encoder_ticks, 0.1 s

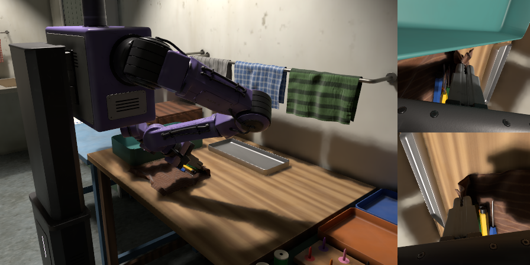R joints 64 26 55 127 -140 -121 72, 345 -63 49, 77 -1 -64, -64 0 -77, 2. L joints 43 44 73 132 -163 -110 48, 342 101 50, 77 -1 -64, 64 -1 77, 3. Torso joints 822. Base. Camera -330 -939 536, 58 75 -32, 79 -62 -1
2781,2339,2677,3490,455,667,2870,2,2535,2546,2874,3545,189,795,2592,3,822,0,0,2048

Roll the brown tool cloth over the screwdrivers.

2781,2339,2677,3490,454,667,2870,4,2535,2546,2873,3545,189,795,2592,4,822,0,0,2048
